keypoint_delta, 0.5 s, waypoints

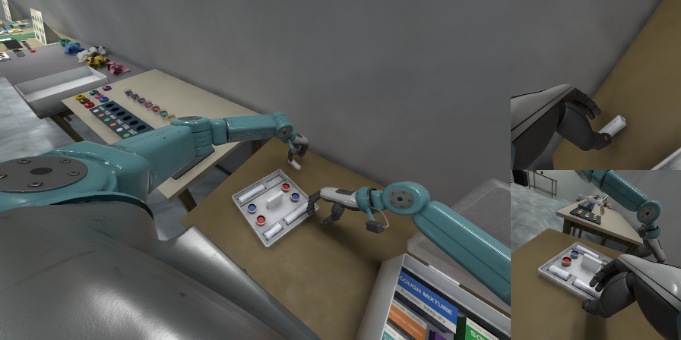R 188 490 224, -28 94 -19, -57 0 82, 27, tips 15 26 124, 22 67 125, 4 68 125. L 177 534 519, 0 100 0, -83 0 -56, 41, tips 15 -19 124, 21 -75 126, 4 -75 125. Base. Camera 592, 0 77 64, 100 0 0

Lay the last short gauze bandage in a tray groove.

R500500500497500504502500496t500501500i500500500m500500500 L501539498501499501494500495t500500500i500500500m500500500
